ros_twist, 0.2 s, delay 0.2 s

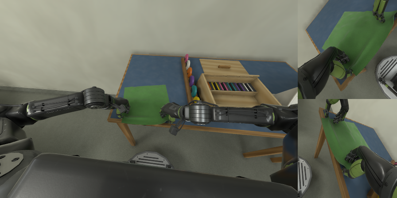R 334 -61 21, 0 0 -100, 70 71 0, 28, tips 15 26 124, 21 69 126, 4 68 125, -12 69 121, -28 71 109. L 335 173 22, -21 -1 -98, -92 33 19, 28, tips 15 -25 124, 21 -68 125, 4 -68 125, -13 -69 121, -28 -70 109. Base. Camera 94 9 519, 59 6 -81, 11 -99 0

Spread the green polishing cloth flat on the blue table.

right_twist: {linear: {x: 0.010, y: 0.000, z: 0.080}, angular: {x: 0.00, y: 0.00, z: 0.00}}
right_gripper: {position: 0.035}
right_thumb: {thumb_x: 0.000, thumb_y: -0.010, thumb_z: 0.000}
right_index: {index_x: 0.000, index_y: 0.010, index_z: -0.002}
right_middle: {middle_x: 0.000, middle_y: 0.010, middle_z: 0.000}
right_ring: {ring_x: 0.000, ring_y: 0.010, ring_z: 0.000}
right_little: {little_x: 0.000, little_y: 0.010, little_z: 0.000}
left_twist: {linear: {x: 0.009, y: 0.002, z: 0.078}, angular: {x: 0.00, y: 0.00, z: -0.02}}
left_gripper: {position: 0.036}
left_thumb: {thumb_x: 0.000, thumb_y: 0.015, thumb_z: 0.000}
left_index: {index_x: 0.000, index_y: -0.010, index_z: 0.000}
left_middle: {middle_x: 0.000, middle_y: -0.010, middle_z: 0.000}
left_ring: {ring_x: 0.000, ring_y: -0.010, ring_z: 0.000}
left_little: {little_x: 0.000, little_y: -0.010, little_z: 0.000}
cmd_vel: {linear: {x: 0.000, y: 0.000}, angular: {z: 0.00}}
